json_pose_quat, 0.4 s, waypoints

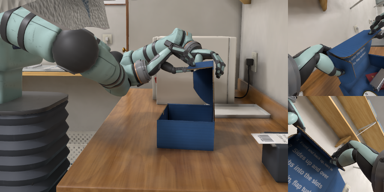R 554 -35 210, 96 -2 -29, 30 0 96, 0, tips 14 31 104, 18 41 105, 2 44 105. L 611 88 170, 11 -58 -81, -85 37 -38, 41, tips 11 -11 105, 19 -67 105, 3 -62 105. Base. Camera 547 -1027 298, -12 98 -17, 99 12 0
{"right": {"position": [0.554, -0.035, 0.210], "rotation": [0.425, 0.572, 0.566, 0.414], "gripper": 0.000, "thumb": [0.014, 0.031, 0.104], "index": [0.018, 0.041, 0.105], "middle": [0.002, 0.044, 0.105]}, "left": {"position": [0.611, 0.088, 0.170], "rotation": [0.106, 0.479, -0.821, 0.292], "gripper": 0.041, "thumb": [0.011, -0.011, 0.105], "index": [0.019, -0.067, 0.105], "middle": [0.003, -0.062, 0.105]}, "base": [0.000, 0.000, 0.000]}

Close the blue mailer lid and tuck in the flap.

{"right": {"position": [0.556, -0.035, 0.203], "rotation": [0.414, 0.578, 0.574, 0.406], "thumb": [0.017, 0.067, 0.082], "index": [0.015, 0.016, 0.090], "middle": [0.004, 0.031, 0.098]}, "left": {"position": [0.613, 0.075, 0.166], "rotation": [0.198, 0.524, -0.775, 0.293], "gripper": 0.036, "thumb": [0.013, -0.012, 0.105], "index": [0.017, -0.067, 0.105], "middle": [0.003, -0.054, 0.105]}}
